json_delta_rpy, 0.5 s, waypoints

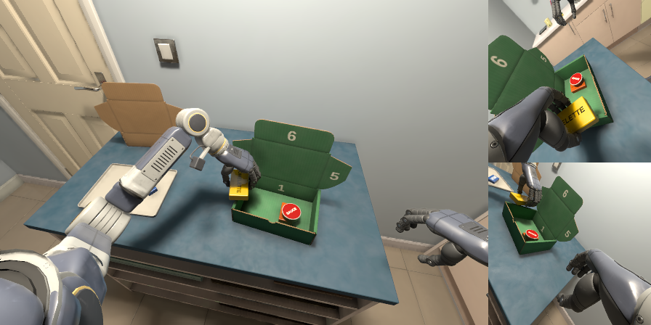R 380 -297 1027, 18 10 -98, 87 45 21, 49, tips 15 15 124, 21 79 125, 4 79 126, -12 79 122, -28 81 109. L 503 113 971, 0 0 -100, -15 99 0, 50, tips 14 -13 124, 21 -77 125, 4 -77 125, -12 -77 122, -28 -76 109. Base. Head 12 45. Camera 113 17 1465, 69 15 -71, 21 -98 0

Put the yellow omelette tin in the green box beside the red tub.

{"right": {"position": {"x": 0.2, "y": -1.1, "z": -0.6}, "thumb": {"thumb_x": 0.2, "thumb_y": 0.0, "thumb_z": -0.1}, "index": {"index_x": 0.0, "index_y": 0.1, "index_z": 0.0}, "middle": {"middle_x": 0.0, "middle_y": 0.3, "middle_z": -0.4}, "ring": {"ring_x": 0.0, "ring_y": 0.7, "ring_z": -0.5}, "little": {"little_x": -0.1, "little_y": 0.1, "little_z": 0.0}}, "left": {"position": {"x": 2.2, "y": -73.4, "z": -4.8}, "rotation": {"roll": -0.2, "pitch": 0.0, "yaw": -15.4}, "grip": 0.36, "thumb": {"thumb_x": -0.6, "thumb_y": -23.4, "thumb_z": -4.0}, "index": {"index_x": -0.7, "index_y": 11.4, "index_z": -1.3}, "middle": {"middle_x": 0.6, "middle_y": 6.2, "middle_z": -1.8}, "ring": {"ring_x": 0.3, "ring_y": 2.4, "ring_z": 0.4}, "little": {"little_x": -0.3, "little_y": 1.8, "little_z": 0.0}}}
